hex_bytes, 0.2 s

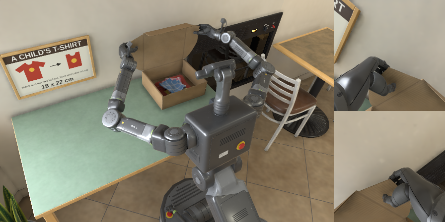R 219 844 1571, -98 20 4, 4 0 100, 35, tips 15 23 124, 21 73 125, 4 75 125, -13 73 121, -27 76 109. L -161 846 1358, 47 21 86, 88 0 -48, 34, tips 15 -24 124, 21 -71 125, 4 -73 125, -12 -73 121, -28 -76 109. Base. Camera 1157, 3 71 70, 100 -4 0

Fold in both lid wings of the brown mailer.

800800800800800800A508017EE80E8007F28088007DC8068007F48008017F4800800800800800800800AD98008008008008197FB80081E7F9800810800800817800800800800
